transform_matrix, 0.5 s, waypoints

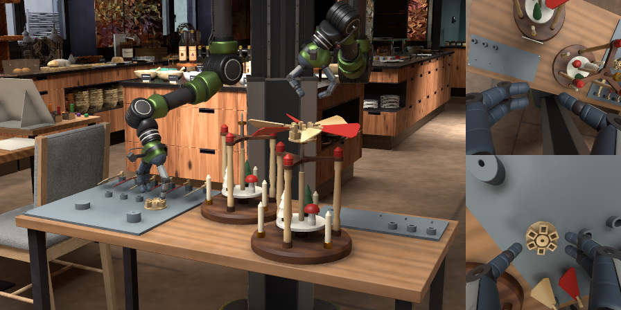R 320 -417 52, -4 -3 -100, -75 -66 5, 67, tips 0 -43 145, 12 42 146, -12 42 146. L 382 40 332, 14 -9 -99, -29 -96 4, 40, tips 0 29 129, 12 -28 131, -12 -28 130. Base. Camera 2119 -200 539, -98 1 -21, 1 100 -1
right matrix: 0.664 -0.747 -0.035 0.320 -0.748 -0.664 -0.030 -0.417 -0.001 0.046 -0.999 0.052; gripper: 0.067; thumb: 0.000 -0.043 0.145; index: 0.012 0.042 0.146; middle: -0.012 0.042 0.146
left matrix: 0.946 -0.293 0.136 0.382 -0.283 -0.955 -0.087 0.040 0.156 0.044 -0.987 0.332; gripper: 0.040; thumb: 0.000 0.029 0.129; index: 0.012 -0.028 0.131; middle: -0.012 -0.028 0.130
base: 0.000 0.000 0.000

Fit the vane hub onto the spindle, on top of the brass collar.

right matrix: 0.664 -0.747 -0.035 0.321 -0.748 -0.664 -0.030 -0.418 -0.001 0.046 -0.999 0.023
left matrix: 0.946 -0.293 0.136 0.383 -0.283 -0.955 -0.087 0.039 0.155 0.044 -0.987 0.331; gripper: 0.039
